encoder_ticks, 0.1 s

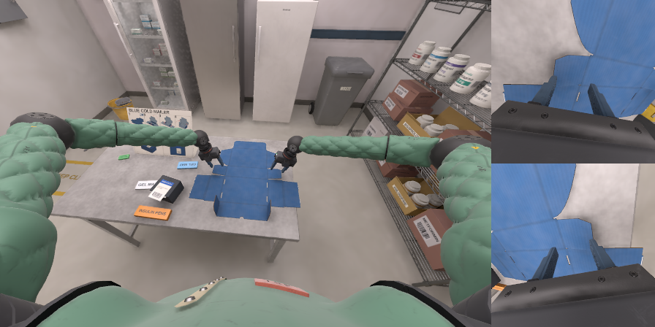R joints 73 46 -104 98 83 -51 57, 745 -188 66, 3 30 -95, -9 -95 -30, 60. L joints 81 40 -114 91 96 -48 41, 779 172 65, -3 -30 -95, -9 -95 30, 60. Torso joints 857. Base. Head 0 49. Camera 144 0 812, 65 0 -76, 0 -100 0
2877,2575,870,3164,2995,1464,2696,60,2967,2506,753,3087,3138,1504,2511,60,857,0,0,2048,2047,2601

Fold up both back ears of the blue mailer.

2895,2541,823,3145,2934,1418,2755,60,2980,2471,706,3075,3057,1476,2590,60,856,0,0,2048,2049,2601
